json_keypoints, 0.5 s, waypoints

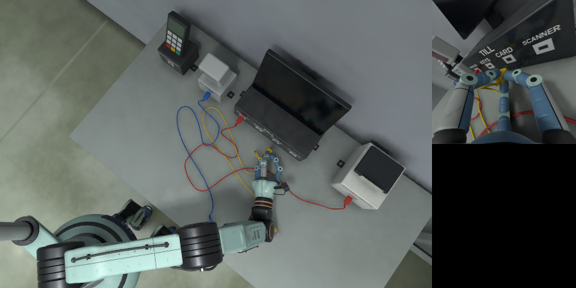R 595 -259 44, 86 48 -15, 6 -40 -92, 9, tips 0 -15 146, 7 4 144, -12 7 146. Base. Camera 375 -227 1199, 12 12 -99, 61 -79 -2
{"arm": {"points": [491.6, -316.9, 61.9, 594.3, -253.4, 57.0, 596.0, -264.7, 30.8], "thumb": [0.0, -14.9, 146.4], "index": [7.0, 4.1, 144.0], "middle": [-11.9, 7.2, 145.6]}, "base": [0.0, 0.0, 0.000]}

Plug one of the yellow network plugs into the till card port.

{"arm": {"points": [495.8, -317.2, 61.6, 599.2, -255.9, 52.7, 600.4, -263.9, 34.4], "thumb": [0.0, -5.9, 142.4], "index": [0.8, 1.0, 140.9], "middle": [-1.8, 1.1, 140.6]}}
